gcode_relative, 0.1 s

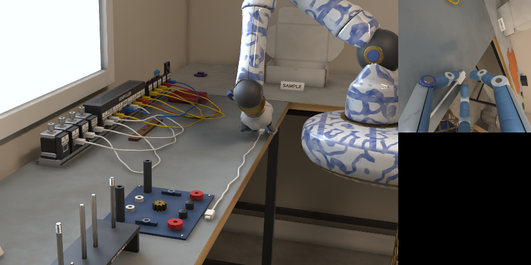R 363 -135 28, -2 -82 -57, -87 -26 41, 25, tips 0 -21 147, 17 10 146, -18 11 146. Base. Camera 111 1491 527, 25 -92 -31, -96 -27 2

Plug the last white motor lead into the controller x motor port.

G91 G1 X0.2 Y-0.2 Z-2.4 A0.0 B0.1 C0.4 S25.0
